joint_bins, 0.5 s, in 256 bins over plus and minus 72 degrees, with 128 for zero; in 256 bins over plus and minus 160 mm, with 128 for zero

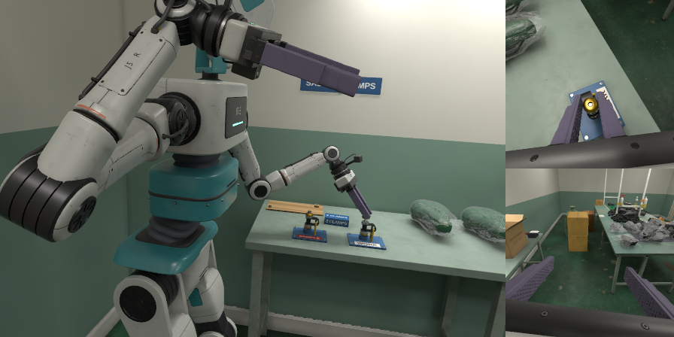R joints 3 75 61 141 79 -88 -135, 398 -379 1303, 96 -1 -29, -4 -99 -11, 128. L joints 15 18 24 97 32 -86 149, 551 421 851, 60 -13 -79, -22 -98 0, 27. Torso joints 384. Base. Camera 376 -888 1285, -20 95 -22, 98 21 5

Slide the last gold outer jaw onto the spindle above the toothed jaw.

128 128 128 128 128 128 128 255 126 128 127 126 129 132 127 2 128 128 128 128
